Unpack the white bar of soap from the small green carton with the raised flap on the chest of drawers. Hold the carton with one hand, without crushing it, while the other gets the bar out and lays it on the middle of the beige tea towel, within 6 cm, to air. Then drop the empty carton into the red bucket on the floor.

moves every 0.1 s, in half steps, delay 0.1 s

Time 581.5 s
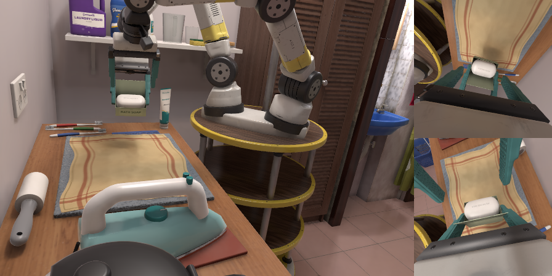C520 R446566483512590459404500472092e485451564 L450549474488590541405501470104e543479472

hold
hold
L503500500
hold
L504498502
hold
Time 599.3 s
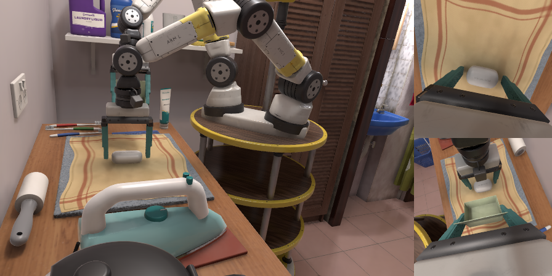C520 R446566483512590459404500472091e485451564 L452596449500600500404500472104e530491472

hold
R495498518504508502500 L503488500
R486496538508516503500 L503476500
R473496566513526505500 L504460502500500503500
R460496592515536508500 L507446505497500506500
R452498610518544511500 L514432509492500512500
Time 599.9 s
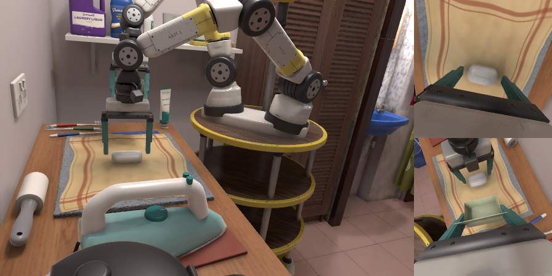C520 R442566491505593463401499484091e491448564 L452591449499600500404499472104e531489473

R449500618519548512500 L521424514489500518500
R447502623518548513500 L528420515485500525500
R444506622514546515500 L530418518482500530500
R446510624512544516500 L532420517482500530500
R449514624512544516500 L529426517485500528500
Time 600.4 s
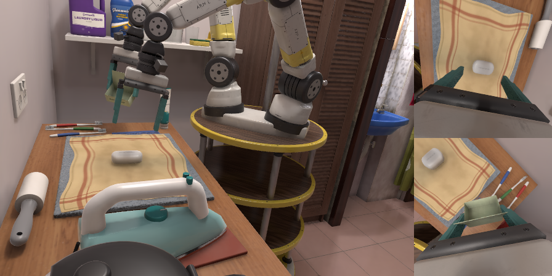C520 R428566523482596480404488526091e504445563 L458571452479597488407477473104e550467481

R447516623511542517500 L522444512488500519500
R447520623508538517500 L514464509492500512500
R447524620505534517500 L507482505
R449526618504530516500
R450534617504524513500 L503498500500500500500
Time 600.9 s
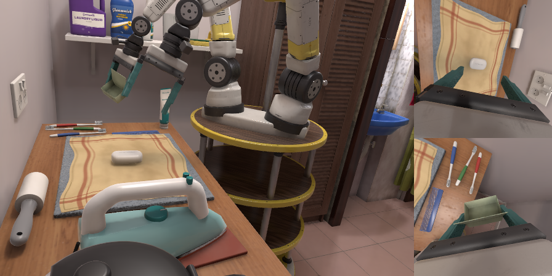C520 R413572557464593498424472558091e500446566 L463557455463591479412459476104e564456491

R451542611504520510500e434524550
R452558602504514507500
R457572589506508503500
R466572564
R473564547506500500500
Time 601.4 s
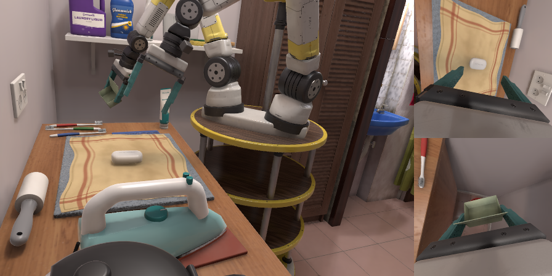C520 R400587586458590507436464568091e480454577 L463557455463591479412459476104e564456491

R476562542506500500500
R473578539506502500500e409558475
R473602541506502500500
R475612537506502500500e400590492 L503500503
R479608528506502500500e411592495
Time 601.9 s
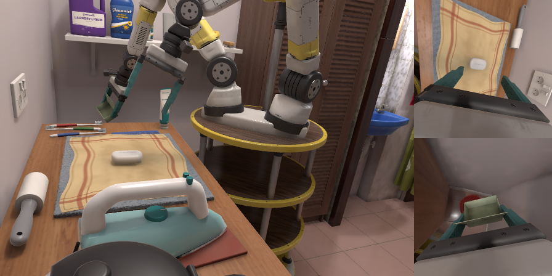C520 R392609598458590512437462568091e456469573 L463557455463591479412459476104e564456491

R488584517e434576490
R493556507
R497528503
hold
R503500500
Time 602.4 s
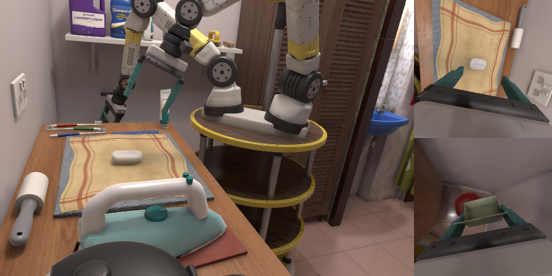C520 R388629602459590514438460567091e441486573 L463558455464591479412459476104e564456491

hold
hold
hold
R500512506
R495530513
R489554521
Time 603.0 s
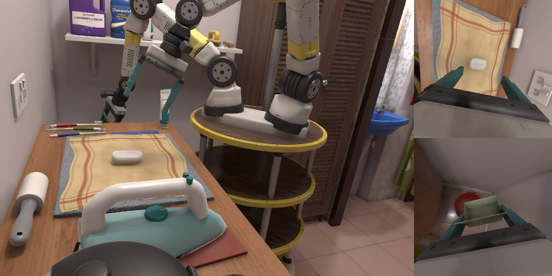C520 R388632603459590514438460567091e440487573 L463558455464591479412459476104e564456491

R488574525500500500500
R486588529
R485596528e460598513
R488600525
R489600521 L503498500
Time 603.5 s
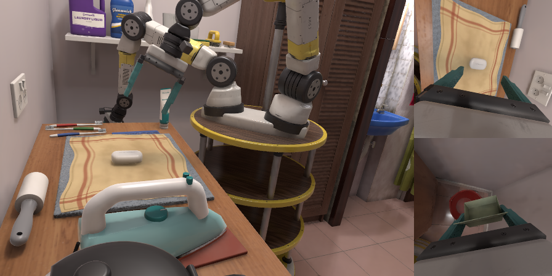C520 R383655610459590514437461567091e430508579 L463558455464591479412459476104e564456491

R489600518
R491600514e481606504
R493596507
R494586503501498501500
R497564503
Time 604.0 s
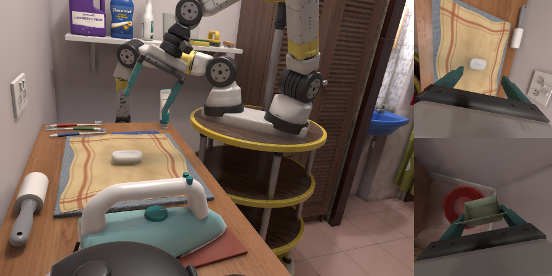C520 R380683613459590514437461567091e425536582 L463558455464591479412459476104e564456491

R500538500
R500516500
hold
hold
R503508500497500497500
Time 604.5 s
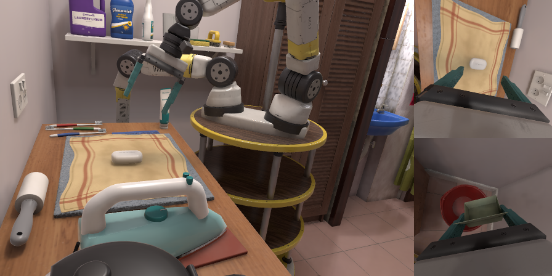C520 R380691614458590515437460567091e425546582 L463558455464591479412459476104e564456491

R503522500495500494500
R504540499490500493500
R506556497486500488500
R506566497484500485500
R504570499482500484500
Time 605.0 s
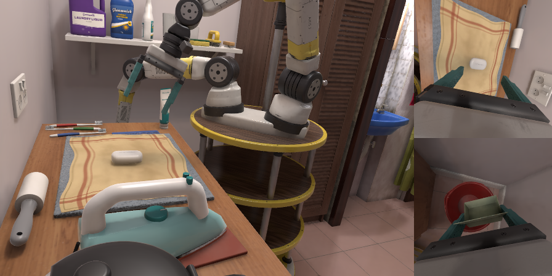C520 R381702613466594507434471570091e428553594 L463558455464591479412459476104e564456491

R503566500484500485500
R503558503486500488500
R503542500489500491500
R503526500493500495500
R501510499496500498500
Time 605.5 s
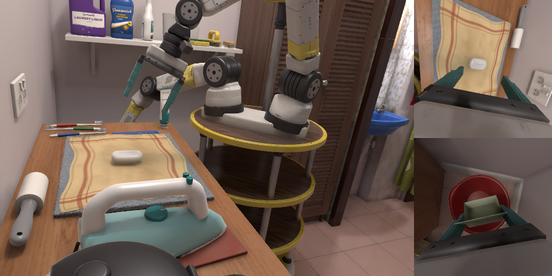C520 R381718613478597495432489572091e444577612 L463558455464591479412459476104e564456491

hold
R503498500
hold
hold
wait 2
R500498497
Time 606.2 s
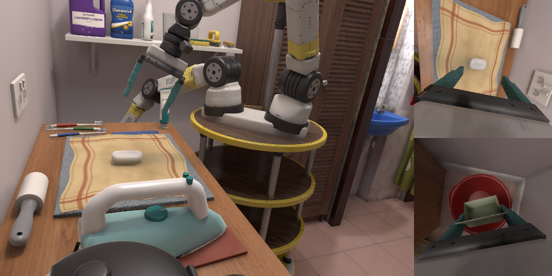C520 R381719613479597494432490573091e446580613 L463558455464591479412459476104e564456491

hold
hold
hold
R501496501500500500519
hold
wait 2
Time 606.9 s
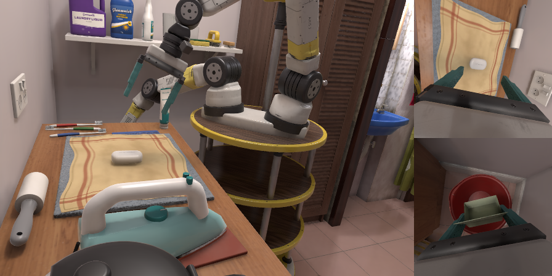C520 R381719613479597494432490572091e446580612 L463558455464591479412459476104e564456491

hold
hold
hold
hold
hold
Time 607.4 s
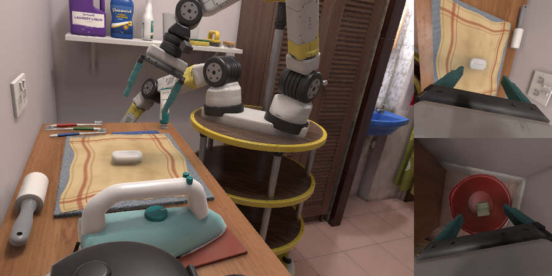C520 R381719613479598494432490572110e446580612 L463558455464591479412459476104e564456491

hold
R503488500
R503474500
R504454502
R506436503
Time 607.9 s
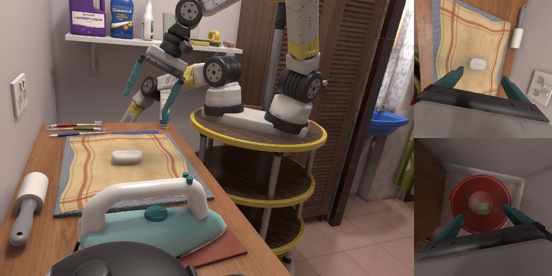C520 R382717613479598494432490572110e445577613 L463558455464591479412459476104e564456491

R508424503
R510422502e491416519
R507424502
R508432503
R507450502
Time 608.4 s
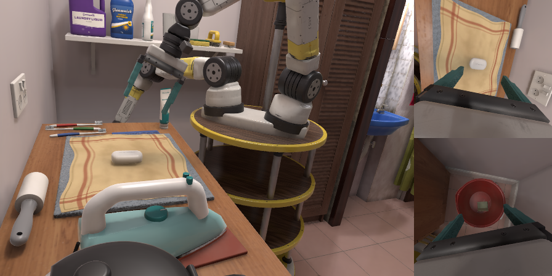C520 R383697613478597494432489573110e441554618 L463558455464591479412459476104e564456491

R504468502
R503484500
hold
hold
hold
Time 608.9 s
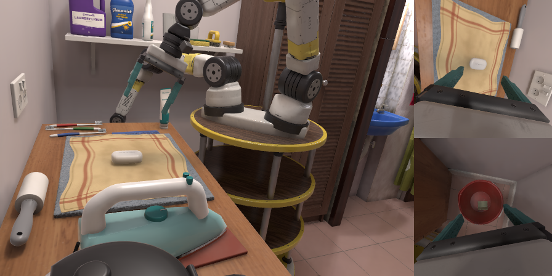C520 R384690614479597494432490572110e441546619 L463558455464591479412459476104e564456491

hold
hold
hold
hold
hold
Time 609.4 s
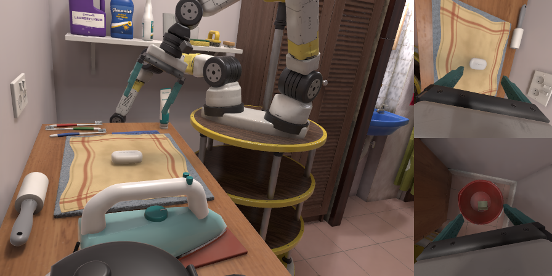C520 R384690614479598494432490572110e441546619 L463558455464591479412459476104e564456491

hold
hold
hold
hold
hold
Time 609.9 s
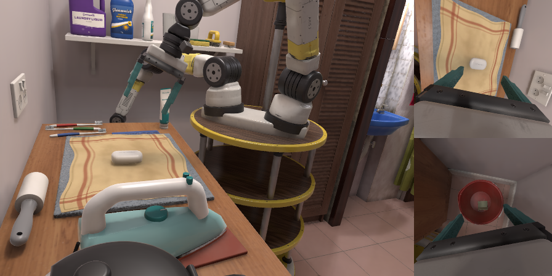C520 R384690614479598494432490572110e441546619 L463558455464591479412459476104e564456491

done
